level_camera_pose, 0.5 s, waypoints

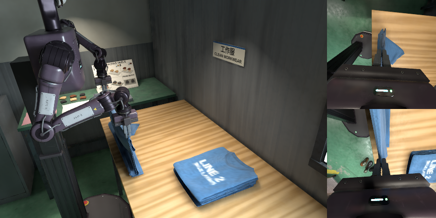R -212 590 943, -1 100 0, 92 1 38, 3. L -452 589 1512, -1 100 0, 92 1 38, 3. Base. Camera 842, -3 44 90, 100 6 0
R447648486499600500592501538003 L387647628499600500592501538003 B500500500

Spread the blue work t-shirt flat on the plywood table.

R448649486499600500592500538001 L389648629499600500592501538001
